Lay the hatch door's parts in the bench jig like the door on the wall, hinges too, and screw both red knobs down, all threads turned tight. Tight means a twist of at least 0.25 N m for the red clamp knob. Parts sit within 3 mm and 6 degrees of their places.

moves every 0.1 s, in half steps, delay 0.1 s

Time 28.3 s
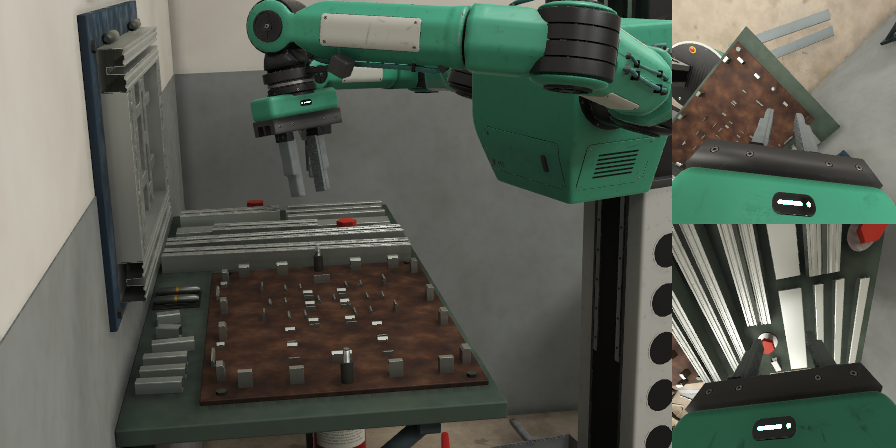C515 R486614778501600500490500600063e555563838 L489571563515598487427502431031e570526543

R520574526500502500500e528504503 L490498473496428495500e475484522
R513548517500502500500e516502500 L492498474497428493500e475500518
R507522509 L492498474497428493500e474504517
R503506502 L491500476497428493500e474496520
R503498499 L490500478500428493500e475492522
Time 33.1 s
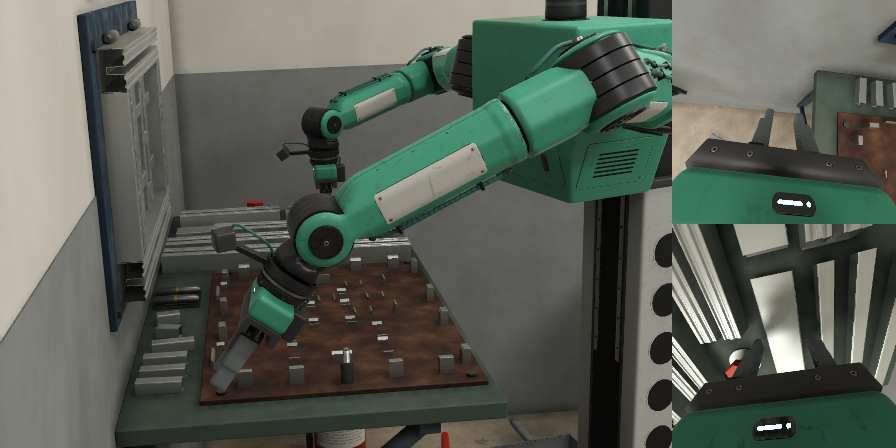C515 R493641783500600500493500600063e562562839 L460617520441581498497500600031e577536536

hold
hold
R502498501500500500478
hold
hold
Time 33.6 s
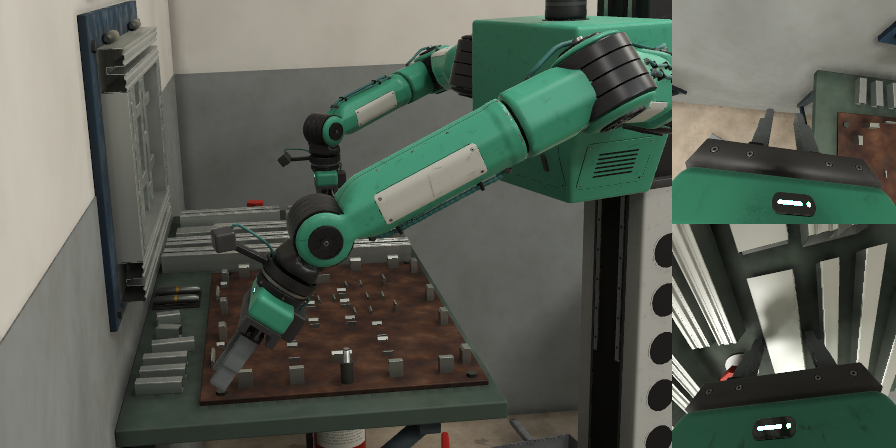C515 R493642783500600500493500600051e562562839 L461617520441581498497500600031e577536536

hold
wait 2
R503478499
R500456496
R494434480
R485424458
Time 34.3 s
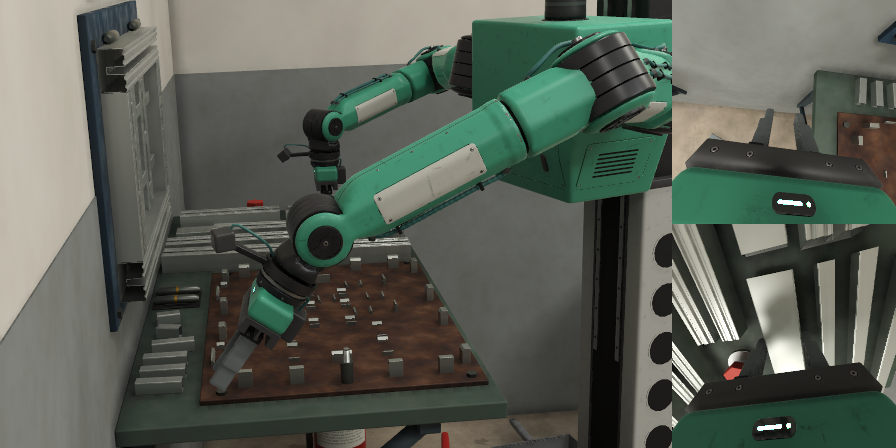C515 R493638782500600500493500600051e563562839 L460617520441581498498500600031e577536536

R471432424e417488490
R462450393
R461472374
R473490367
R485496362
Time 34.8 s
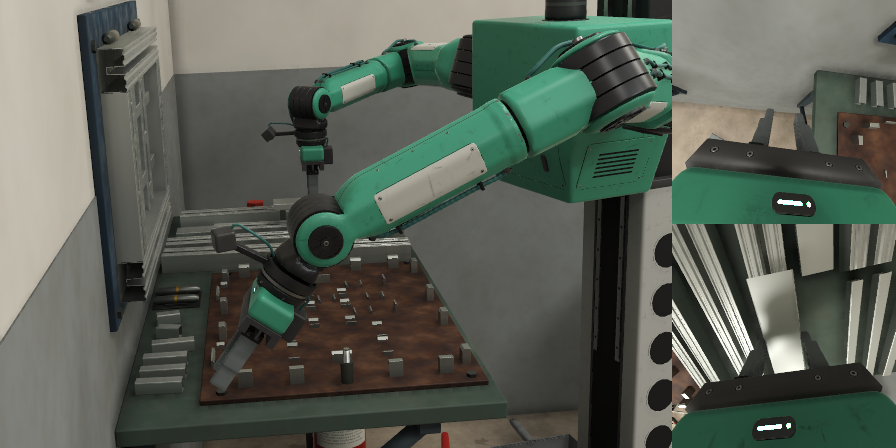C515 R485625761500600501493499600051e540556835 L460617520441581498497500600031e577536536

R496496360
R506496359e360452404
R514498361e370456391
R524498363e382464382
R533498364497498501500e394474373
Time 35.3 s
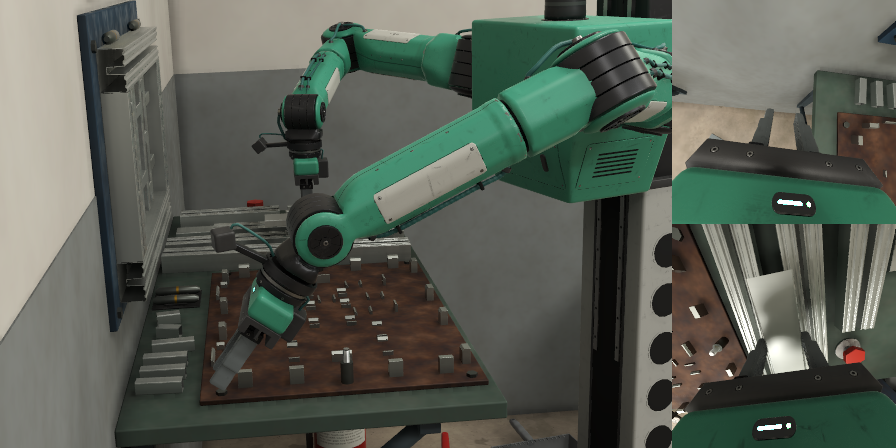C515 R485625723500600501493499600051e498542807 L460617520441581498497500600031e577536536

R534496362e403480362
R530496361e414484357
R521498361e427492351
R511498362e442498348
R503498359e455500349
